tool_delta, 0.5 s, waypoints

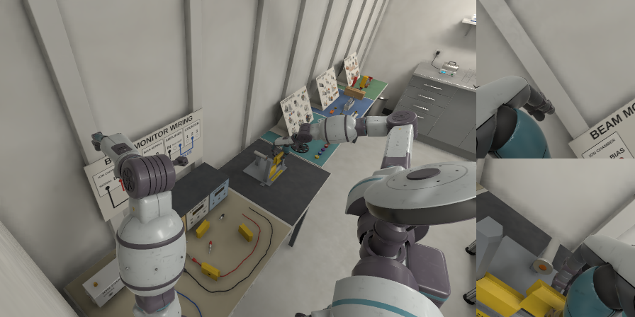R 339 987 1233, 4 100 4, -81 1 59, 19, tips 21 39 153, 29 78 154, 5 78 155. L -293 503 543, -39 85 36, 63 53 -57, 119, tips 21 14 152, 30 -130 154, 6 -130 154. Base. Camera 1113, 5 64 77, 100 -9 0

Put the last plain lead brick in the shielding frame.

R493498504500500499485t502534487i500479492m501487495 L499501499500500500500t500500500 B500500500
